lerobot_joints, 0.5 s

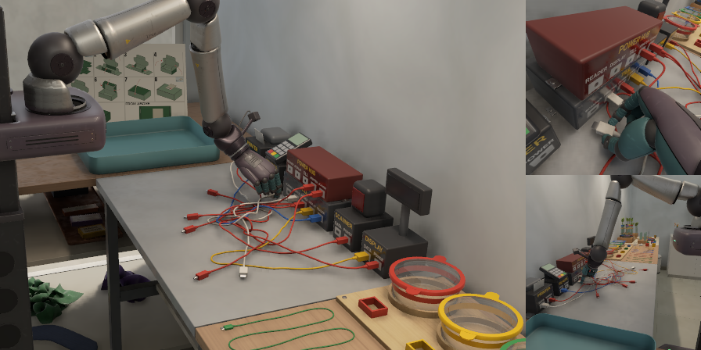R joints -3 71 13 93 68 -46 9, 611 31 28, 40 14 -91, 34 -94 0, 5, tips 15 33 124, 15 61 125, 7 45 63, -10 42 56, -22 41 51. Torso joints 811. Base. Camera -230 -1652 799, 41 84 -36, 91 -42 4
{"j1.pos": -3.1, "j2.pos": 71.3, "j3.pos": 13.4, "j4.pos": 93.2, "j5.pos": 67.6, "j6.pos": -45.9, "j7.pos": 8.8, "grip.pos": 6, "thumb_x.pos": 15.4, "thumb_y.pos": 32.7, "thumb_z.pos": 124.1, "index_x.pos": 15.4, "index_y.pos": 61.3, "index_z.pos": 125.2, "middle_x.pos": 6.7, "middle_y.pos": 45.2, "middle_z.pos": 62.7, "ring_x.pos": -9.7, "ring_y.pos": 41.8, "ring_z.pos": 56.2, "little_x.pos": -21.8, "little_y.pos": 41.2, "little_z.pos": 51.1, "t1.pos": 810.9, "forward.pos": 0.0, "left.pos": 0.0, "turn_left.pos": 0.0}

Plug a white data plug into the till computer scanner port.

{"j1.pos": -4.0, "j2.pos": 72.0, "j3.pos": 15.7, "j4.pos": 89.9, "j5.pos": 79.8, "j6.pos": -51.6, "j7.pos": 7.0, "grip.pos": 0, "thumb_x.pos": 16.5, "thumb_y.pos": 39.2, "thumb_z.pos": 122.0, "index_x.pos": 16.6, "index_y.pos": 53.9, "index_z.pos": 123.0, "middle_x.pos": 6.6, "middle_y.pos": 45.2, "middle_z.pos": 63.2, "ring_x.pos": -10.6, "ring_y.pos": 42.3, "ring_z.pos": 55.8, "little_x.pos": -21.2, "little_y.pos": 40.6, "little_z.pos": 51.4, "t1.pos": 810.9, "forward.pos": 0.0, "left.pos": 0.0, "turn_left.pos": 0.0}
